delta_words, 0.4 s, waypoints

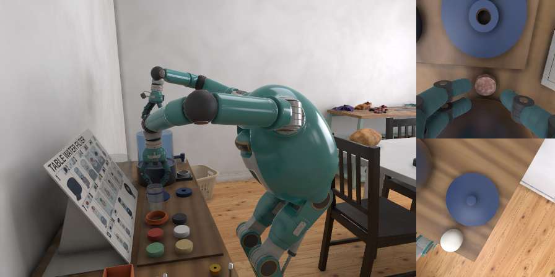R -279 215 1349, -12 99 -12, -69 0 73, 126, tips 0 -94 133, 12 93 135, -12 93 134. L -209 397 975, -2 99 11, -98 0 -19, 31, tips 0 25 145, 12 -23 146, -12 -23 146. Base. Camera 438, 0 23 97, 100 2 0

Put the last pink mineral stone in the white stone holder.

R right 0t500500500i500500500m500500500 L left 1 down 12 tipaway 0 close 5t500496499i500502500m500502500 B500500500
